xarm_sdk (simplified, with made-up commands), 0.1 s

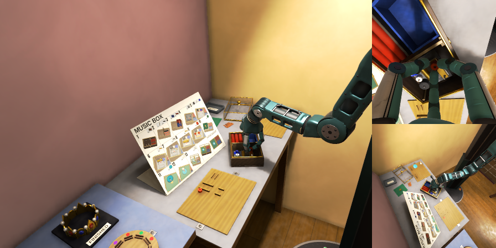R 262 -395 44, 1 -3 -100, -12 99 -3, 19, tips 0 -19 153, 14 8 152, -16 9 152. Base. Camera 727 496 734, -17 -86 -48, -96 25 -10
arm.set_servo_cartesian([262.1, -394.7, 43.6, -178.3, 0.2, -173.3])
arm.set_gripper_position(107)
arm.move_thumb(0.0, -18.8, 152.7)
arm.move_index(13.7, 7.9, 151.6)
arm.move_middle(-15.8, 9.1, 152.1)
base.move(0.0, 0.0, 0.0)

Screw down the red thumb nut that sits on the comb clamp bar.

arm.set_servo_cartesian([261.9, -393.3, 39.5, -178.7, 0.6, -174.0])
arm.set_gripper_position(80)
arm.move_thumb(0.0, -13.1, 152.7)
arm.move_index(16.3, 9.8, 152.8)
arm.move_middle(-11.8, 7.1, 152.1)
base.move(-0.2, 0.0, 0.0)
